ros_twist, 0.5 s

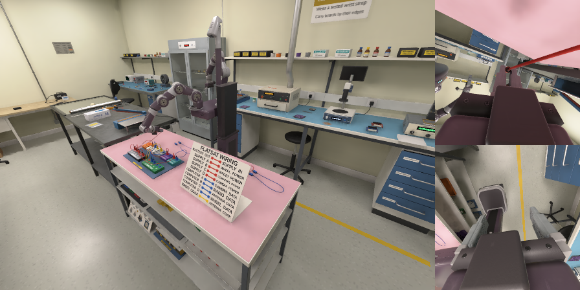R 310 -272 311, 0 0 -100, 0 -100 0, 94. L 322 420 99, 28 -84 -47, 91 39 -16, 11. Base. Camera -1118 1275 773, 58 -67 -47, -77 -64 -3

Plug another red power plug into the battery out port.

right_twist: {linear: {x: -0.001, y: -0.001, z: 0.000}, angular: {x: 0.00, y: 0.00, z: 0.00}}
right_gripper: {position: 0.094}
left_twist: {linear: {x: 0.013, y: 0.023, z: 0.128}, angular: {x: -0.74, y: 0.58, z: 1.39}}
left_gripper: {position: 0.000}
cmd_vel: {linear: {x: 0.000, y: 0.000}, angular: {z: 0.000}}
